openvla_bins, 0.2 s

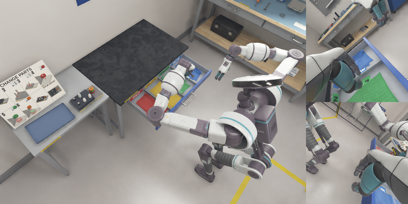R 582 -216 1742, -7 53 84, -66 61 -44, 23, tips 21 37 153, 30 79 154, 6 80 154. L 288 -232 1727, -16 45 88, -65 62 -43, 15, tips 22 -38 153, 30 -73 155, 6 -73 155. Base. Camera 2158, 7 -54 -84

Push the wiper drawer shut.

128 128 128 128 128 128 48 128 128 128 128 128 128 128 128 128 148 139 123 133 123 131 19 128 123 128 128 128 128 128 128 127 128 128 128
